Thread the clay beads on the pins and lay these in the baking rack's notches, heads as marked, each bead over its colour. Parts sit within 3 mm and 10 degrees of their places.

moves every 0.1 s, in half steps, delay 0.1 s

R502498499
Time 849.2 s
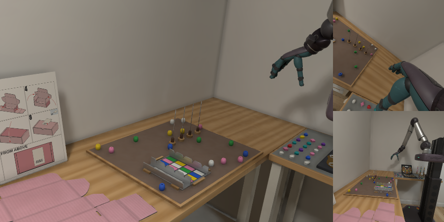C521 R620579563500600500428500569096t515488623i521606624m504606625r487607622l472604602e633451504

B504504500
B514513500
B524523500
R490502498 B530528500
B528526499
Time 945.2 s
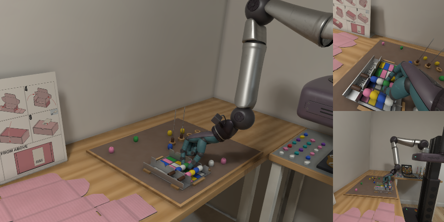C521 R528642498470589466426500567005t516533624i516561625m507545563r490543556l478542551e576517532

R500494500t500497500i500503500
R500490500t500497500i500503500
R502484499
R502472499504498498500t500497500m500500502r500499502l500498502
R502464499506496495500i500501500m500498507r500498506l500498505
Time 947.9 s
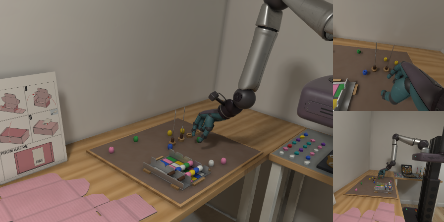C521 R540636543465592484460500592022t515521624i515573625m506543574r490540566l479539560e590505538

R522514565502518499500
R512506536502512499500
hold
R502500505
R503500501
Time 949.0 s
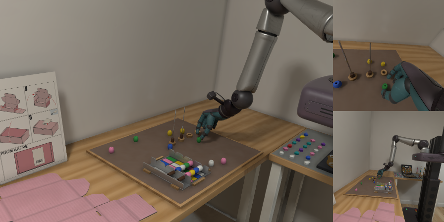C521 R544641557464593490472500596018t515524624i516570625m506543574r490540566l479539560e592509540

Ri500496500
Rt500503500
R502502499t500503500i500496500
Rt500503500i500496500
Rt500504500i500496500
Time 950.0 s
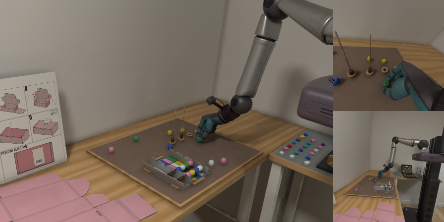C521 R544645557464593490472500596006t515531624i516561626m506543574r490540566l479539560e592512541

Rt501515495i502486495
R499498498t501515495m500500497r500500497l501501497
Rm500500497r500500497
Rm500500497l500500498
Rm500500497r500500497l500500498
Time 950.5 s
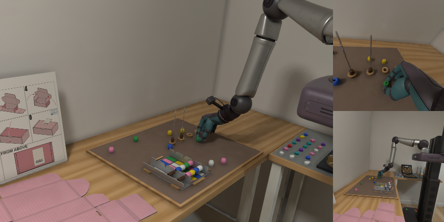C521 R544645557464593490472500596004t515533624i516560625m507543569r490540561l479540555e591512541

hold
Rm500500497r500501497l500501498
R502496499
R502486499m500500497r500501498l500501498
R502468499500498500500
R497442499500494500500m500501498r499501498
R493414499500490500500
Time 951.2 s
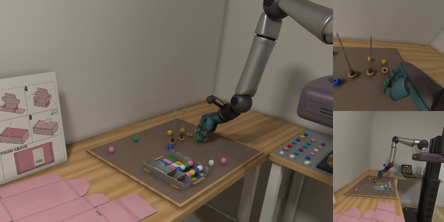C521 R544643557464593490472500596004t515533624i516560625m507544564r490541557l478541552e592511540

R489390500500484500500
R485372500500480500500
R480366500500476500500
R471364500500474500500
R463376501500472500500
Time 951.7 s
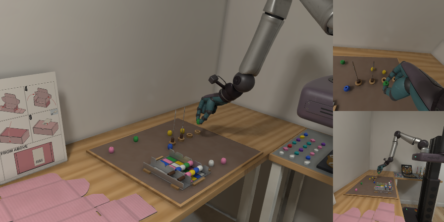C521 R541622557465593486462500593004t515533624i516560625m507545563r490542556l478541551e597492536

R448394501500472500500
R439426501500472500500
R435464501500474500500
R443496499498480501500
R461516500
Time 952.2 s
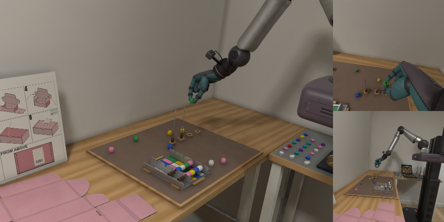C521 R531604557469593480446500584004t515533624i516560625m507545563r490542556l478541551e603479531

R479520498501494502500
R491514500501496502500
hold
hold
R502500499
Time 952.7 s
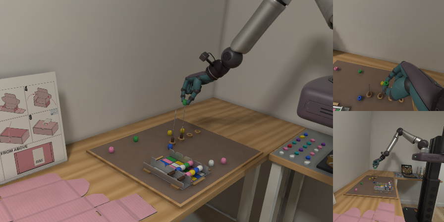C521 R526607557470593478441500581004t515533624i516560625m507545563r490542556l478541551e602484534

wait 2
R504500498
R504502498
R504506498
R504512498
R504516498
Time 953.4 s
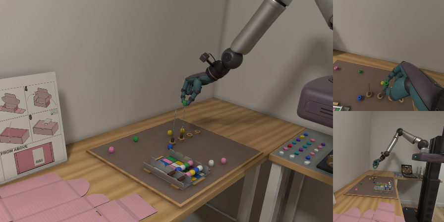C521 R526607557470593478441500581004t515533624i516560625m507545563r490542556l478541551e603484534

R502520499
R502534499
R502552499
R504574498
R502590499
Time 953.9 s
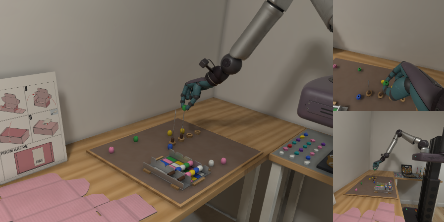C521 R526614557470593478441500581004t515533623i516560625m507545563r490542556l478541551e601488536

R503600497
R502602495
R502590495
R503572497
R503546497
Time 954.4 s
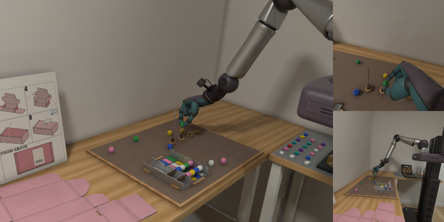C521 R526631557469593478441500581004t515534623i516560625m507545563r490542556l478541551e598504541

hold
hold
hold
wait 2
R501498497t501507498i501493498r500501500
Rt499500500i500499500r500500499
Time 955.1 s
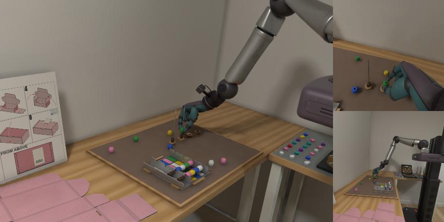C521 R527635557470593478441500581004t515534623i516560625m507545563r490542556l478541551e597509542

R501496497t500498500i500502500r500499500
R502496499t500496500i500504500r500499500
R512494503t500490500i500511500m500500502r500499502l500499502
R528492505t500489500i500512500m500499505r500499503l500499504
R556488499i500508500m500500506r500499507l500499503
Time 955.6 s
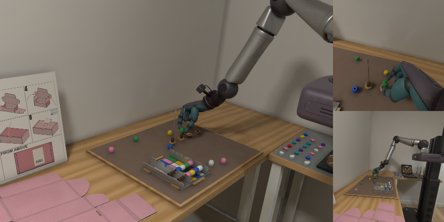C521 R527635557470593478441500581015t515526624i515568625m507544564r490541557l478541552e597508542

R580484488500502500500m500500506l501499505
R598486459m500500506l501499504
R600492429t500500501r500500502l501499504
R594498401r500500502l500500502
R587504385
